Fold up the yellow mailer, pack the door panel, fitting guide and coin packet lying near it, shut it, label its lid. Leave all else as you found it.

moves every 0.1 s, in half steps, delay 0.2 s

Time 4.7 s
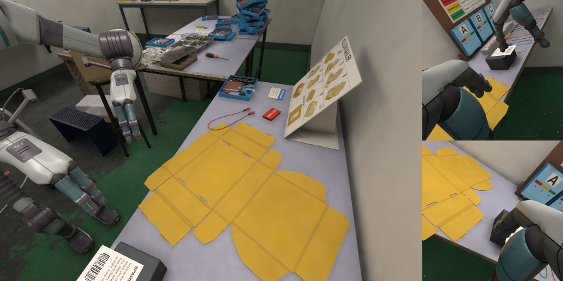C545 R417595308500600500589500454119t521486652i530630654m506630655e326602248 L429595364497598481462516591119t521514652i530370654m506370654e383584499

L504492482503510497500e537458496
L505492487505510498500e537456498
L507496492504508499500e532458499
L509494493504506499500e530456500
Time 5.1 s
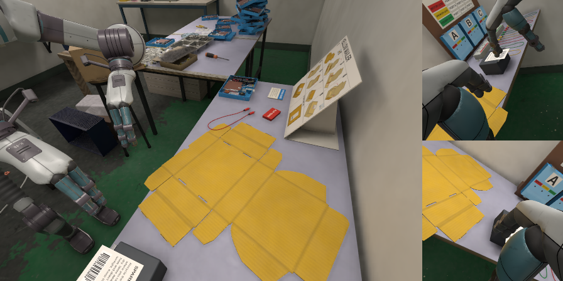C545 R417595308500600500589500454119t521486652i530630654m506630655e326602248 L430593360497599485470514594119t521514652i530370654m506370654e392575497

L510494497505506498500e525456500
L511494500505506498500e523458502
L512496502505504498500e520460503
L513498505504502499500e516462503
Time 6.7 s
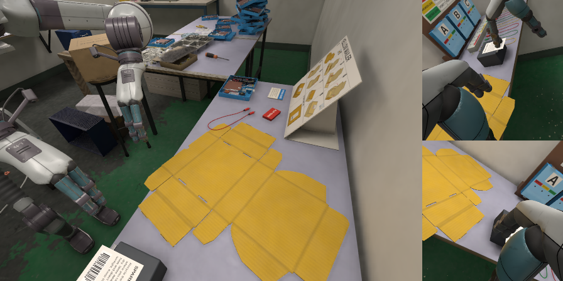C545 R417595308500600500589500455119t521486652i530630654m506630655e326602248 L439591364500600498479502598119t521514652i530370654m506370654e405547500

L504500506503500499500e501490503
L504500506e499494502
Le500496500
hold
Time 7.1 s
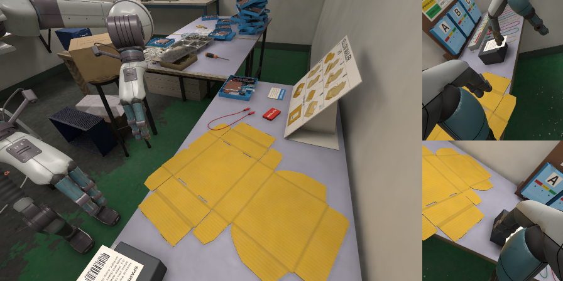C545 R417595308500600500589500455119t521486652i530630654m506630655e326602248 L440591365500600500478500598119t521514652i530370654m506370654e405544500

hold
hold
hold
R500500500500498500500
R499504496500496500500
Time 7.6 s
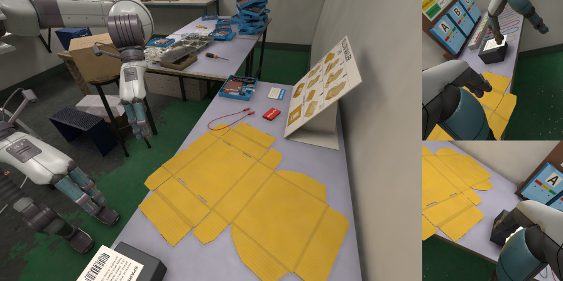C545 R417595308500600500589500455119t521486652i530630654m506630655e326602248 L441591366500600500478500598119t521514652i530370654m506370654e405544500

R497506490499494502500
R493510483499490504500e483490477
R491510478498486506500e477484469
R488514473498482506500e470480464
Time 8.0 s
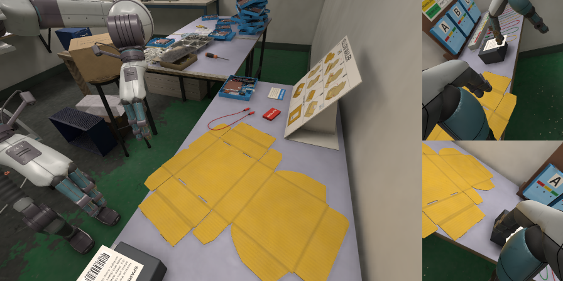C545 R416596307499600500591501458119t521486652i530630654m506630655e325602247 L441591366500600500478500598119t521514652i530370654m506370654e405544500

R488514468498480506500e465478462
R485516465497478508500e460474456
R482516462497476508500e455468452
R477516456497474508500e448464450
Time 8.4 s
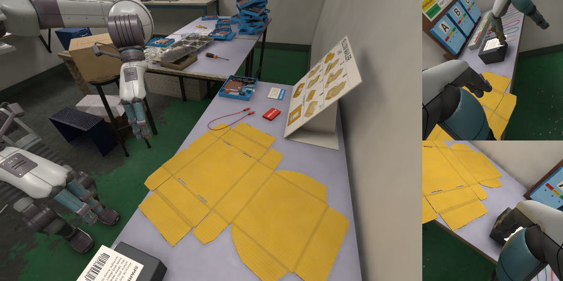C545 R414599301495600497595504470119t521486652i530630654m506630655e319598240 L440591366500600500478500598119t521514652i530370654m506370654e405544500

R474516453499472508500e442462448
R471512451501472509500e438456446
R467510450502472507500e433452449
R466506447502472505500e429448449
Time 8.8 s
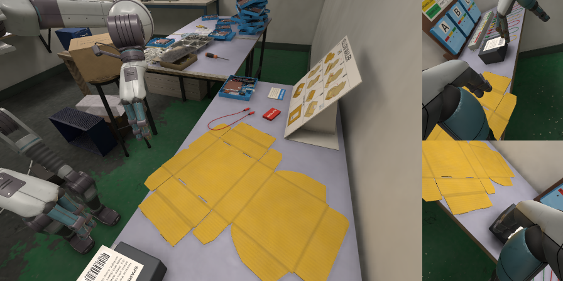C545 R408603291489599493599510491119t521486652i530630654m506630655e306588226 L440591366500600500478500598119t521514652i530370654m506370654e405544500

R464504447504474506500e428446453
R461500448505476504500e426444457
R461496448506476502500e425442461
R460492450506478500500e423440464
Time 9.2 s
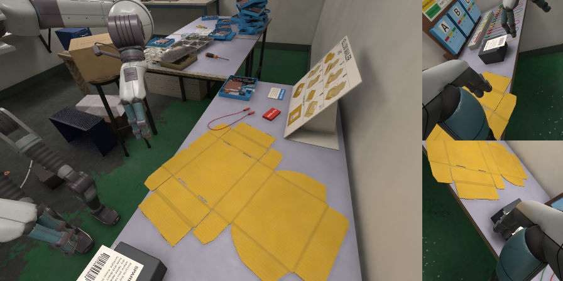C545 R402603281487599492599513508119t521486652i530630654m506630655e296580218 L440591366500600500478500598119t521514652i530370654m506370654e405544500

R462486451507480498500e426438470
R464484453507482498500e427438472
R465482456508484496500e431444480
R468478459506486496500e434446483
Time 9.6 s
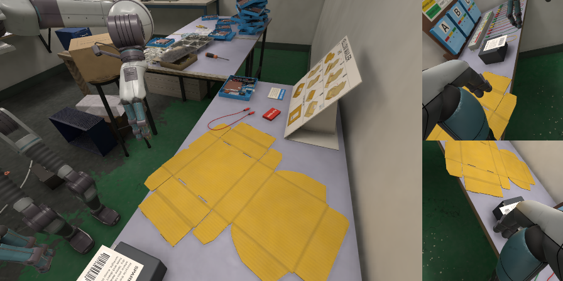C545 R393601269489599494596512526119t521486652i530630654m506630655e277565209 L440591366500600500478500598119t521514652i530370654m506370654e405544500

R471478462506488494500e439446487
R474478465506490494500e444450491
R477478469505492493500e449456495
R480478472505494493500e455460497
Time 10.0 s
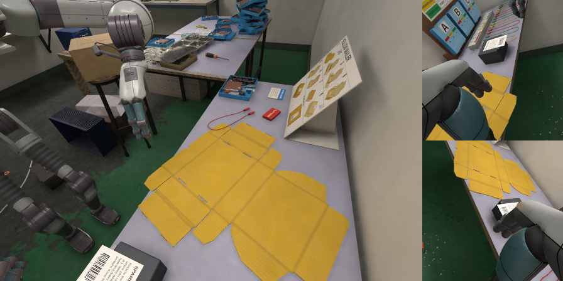C545 R388597262494600497594507534119t521486652i530630654m506630655e267556206 L440591366500600500478500598119t521514652i530370654m506370654e405544500

R483482477504496495500e463464497
R486484480503496497500e468476499
R491486484501498496500e477480500
R493492489
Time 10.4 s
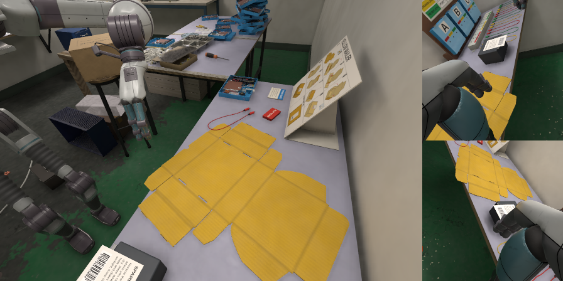C545 R385592257498600499593502538119t521486652i530630654m506630655e257548205 L440591366500600500478500598119t521514652i530370654m506370654e405544500

R496496494501500498500
R499498497
hold
hold
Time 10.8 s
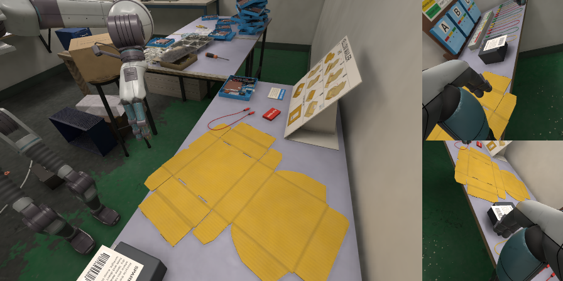C545 R383591255500600500592500539119t521486652i530630654m506630655e253544205 L440591366500600500478500598119t521514652i530370654m506370654e405544500

hold
B501501500
B502505501
B505510503
B507515504
B509520505
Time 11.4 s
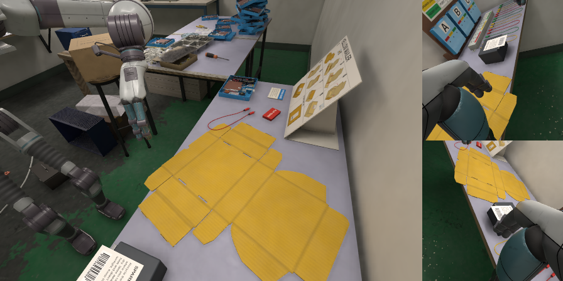C545 R384591255500600500592500539119t521486652i530630654m506630655e255544206 L441590367501600500478500598119t521513652i530370654m506370654e406544502

B511524506
B514528508
B515531509
B516534509
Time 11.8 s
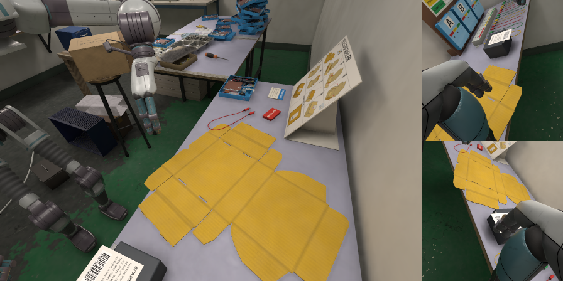C545 R394591263500600500592500540119t521486652i530630654m506630655e267544212 L449591375500600500476500597119t521513652i530370654m506370654e412544511

B517537509
B518538510
B518539511
B518539511
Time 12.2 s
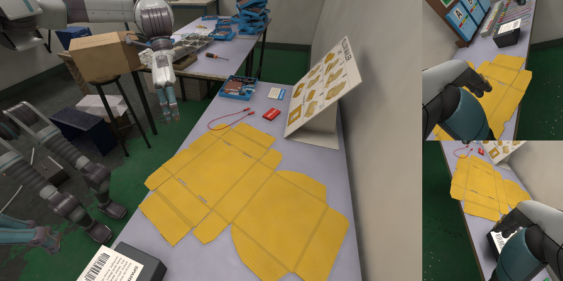C545 R408591274500600500591500542119t521486652i530630654m506630655e280544219 L460591387500600500474500597119t521513652i530370654m506370654e419544521

B518539510
B518537510
B517535509
B516533509
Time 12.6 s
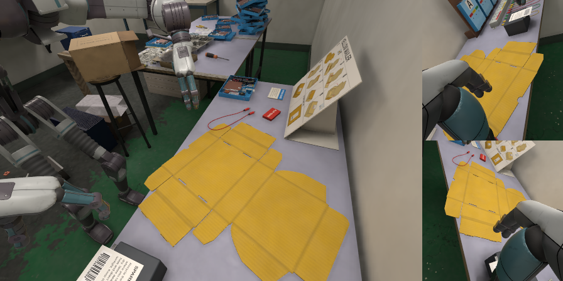C545 R425591289500600500589500545119t521486652i530630654m506630655e299544231 L474591404500600500471500596119t521514652i530370654m506370654e429544536

B514531508
B513527507
B511523506
B509518505
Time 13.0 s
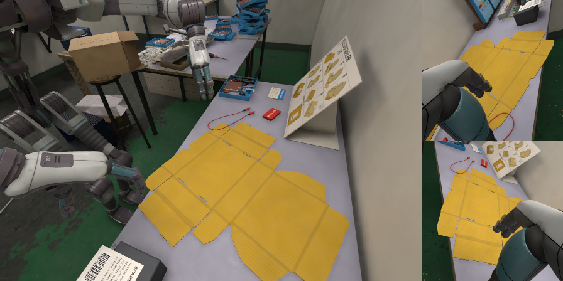C545 R441591304500600500588500548119t521486652i530630654m506630655e318544243 L487591420500600500468500595119t521514652i530370654m506370654e438544552

B506513504
B504508502
hold
hold
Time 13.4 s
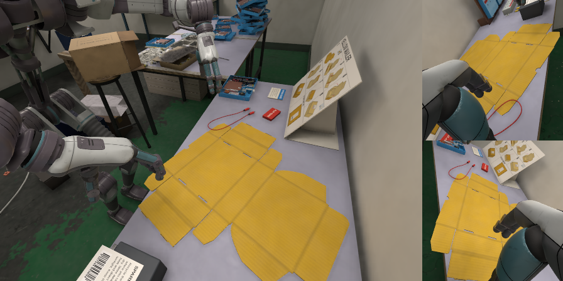C545 R449591311500600500587500549119t521486652i530630654m506630655e325544247 L493591428500600500467500594119t521514652i530370654m506370654e442544558

hold
Lm500501500
Li497500500m500518500
Li495500500m500549485
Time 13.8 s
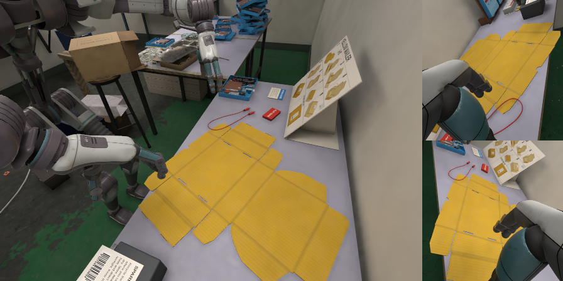C545 R448591311500600500587500549119t521486652i530630654m506630655e325544247 L493591428500600500467500594119t521514652i530370654m506370654e442544558

Li493500499m502565457
Lm503550444
Lm503523458
Li499500500
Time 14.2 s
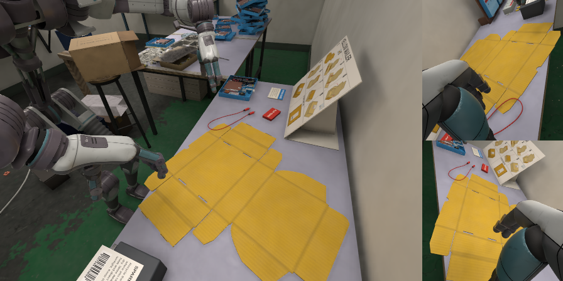C545 R449591311500600500587500549119t521486652i530630654m506630655e325544247 L493591428500600500467500594091t521514652i523371653m507433623e442544558

hold
hold
hold
Ri499500500m500492500
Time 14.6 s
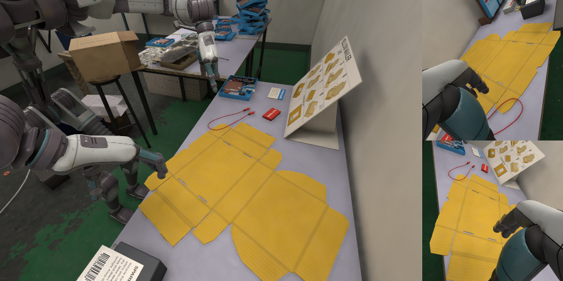C545 R449591311500600500587500549119t521486652i530630654m506630655e325544247 L493591428500600500467500594085t521514652i522371653m509446594e442544558

Ri496500500m500468494
Ri493500499m501439471
Ri493500499m502438446
Rm502464454
hold
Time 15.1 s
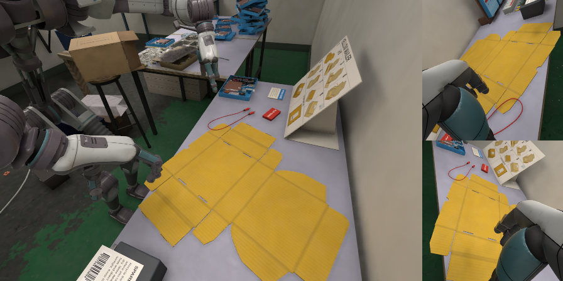C545 R449591311500600500587500549103t521486652i526629653m506591645e325544247 L493591428500600500467500594085t521514652i522371653m509446594e442544558

Rm501497491
Rm501499493
hold
hold
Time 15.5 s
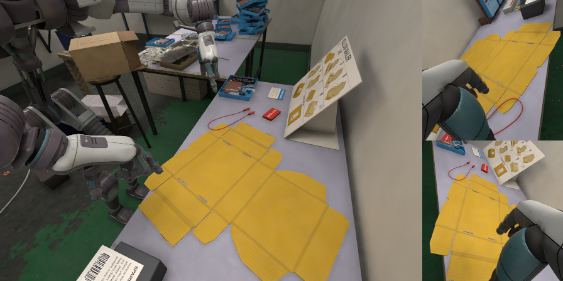C545 R449591311500600500587500549085t521486652i521629653m508555598e325544247 L493591428500600500467500594085t521514652i522371653m509446594e442544558

hold
R542514489501508498500t500501500i500492502 L508518490508500503500t500499501i500508502
R584530479502518494500t500505501i500488502 L513542481513500505500t500496501i500511502
R607540472502522494500t500508501i500487501 L519576477515500505500t500492501i500512501
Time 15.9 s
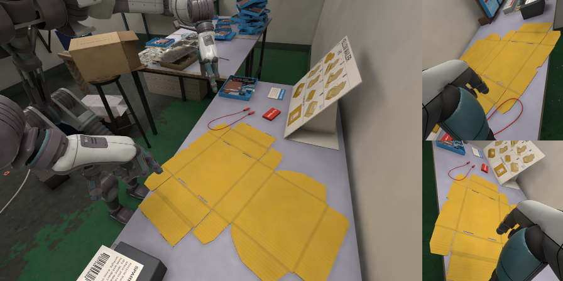C545 R449591311500600500587500549085t521486652i521629653m509554593e325544247 L493591428500600500467500594085t521514652i522371653m509446594e442544558

R608540470501522492500t500509501i500489500 L517596481511500504500t500490501i500510500
R603536473501520492500t500510500i500490500 L509598486509500503500t500489501i500510500
R600534474500520489500t500510500i500490499e568542518 L505584491508500501500t500491501i500510500
R603532473500522489500t500510500i500494500 L505576491506500500500i500511494
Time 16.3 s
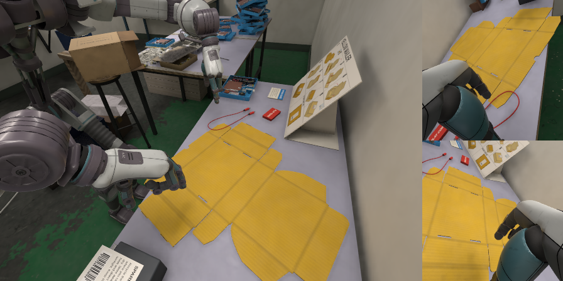C545 R471599306504600502594496535067t522496653i521612654m509554593e342558250 L496607424496599510468489594068t521505653i522387655m509446594e449555548

R606536472500522489500t500510500i500495495 L508568490506500500500t500498498i500505498
R605538474501522492500t500510497i500496495 L505544493t500495499i500502496
R603536473499522491500t500507498i500496499 L503516499t500492500
R603534473500522489500t500513500i501487497m500500497e571536534 Lt500492498
